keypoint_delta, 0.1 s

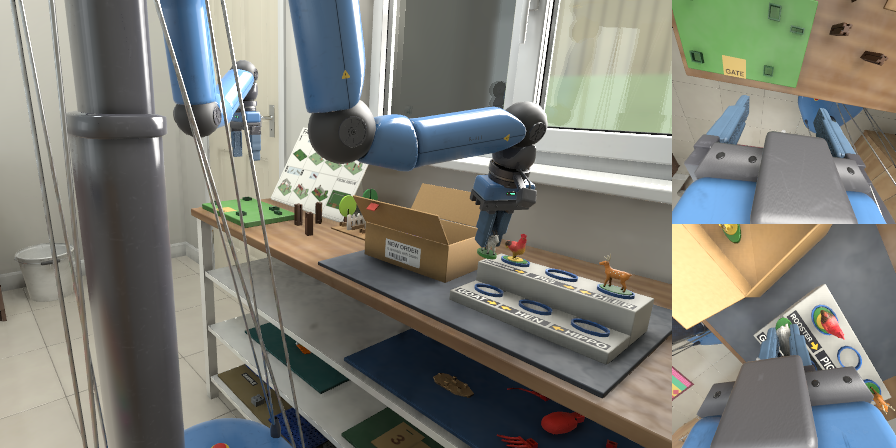R 298 248 832, -6 96 26, 97 0 23, 18. L -259 162 1337, 0 100 0, 64 0 -77, 94. Base. Camera 372, 1 26 96, 100 -3 0

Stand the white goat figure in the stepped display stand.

R508517479490501483472501502 L500500500 B500500500
